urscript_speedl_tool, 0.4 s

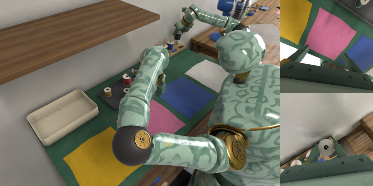R 261 570 1189, -21 84 50, 91 -1 41, 46. L 45 530 494, 0 100 0, 53 0 85, 110. Base. Camera 1480, 0 69 72, 100 0 0

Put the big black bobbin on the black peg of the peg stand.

speedl(in_tool([-0.014, 0.000, 0.021, 0.00, 0.00, 0.00]), a=5) # right
rq_move(157) # right
speedl(in_tool([0.000, 0.000, 0.000, 0.00, 0.00, 0.00]), a=5) # left
rq_move(0) # left
set_base([0.000, 0.000, 0.000])
